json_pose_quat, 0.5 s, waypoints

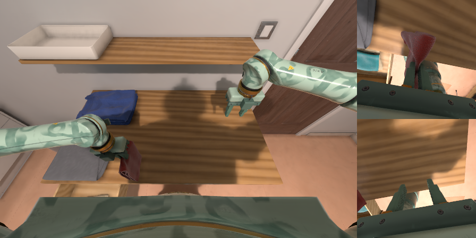R 432 -230 1070, 1 0 -100, 2 -100 0, 48. L 286 223 974, -1 -14 -99, 4 -99 14, 9. Base. Head 0 54. Camera 104 0 1489, 58 0 -81, 0 -100 0
{"right": {"position": [0.432, -0.230, 1.070], "rotation": [0.001, 1.000, 0.008, 0.004], "gripper": 0.048}, "left": {"position": [0.286, 0.223, 0.974], "rotation": [0.072, 0.997, 0.018, -0.004], "gripper": 0.009}, "base": [0.000, 0.000, 0.000], "head": [-0.001, 0.950]}

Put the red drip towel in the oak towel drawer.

{"left": {"position": [0.195, 0.276, 0.961], "rotation": [0.148, 0.989, 0.011, -0.005], "gripper": 0.004}}
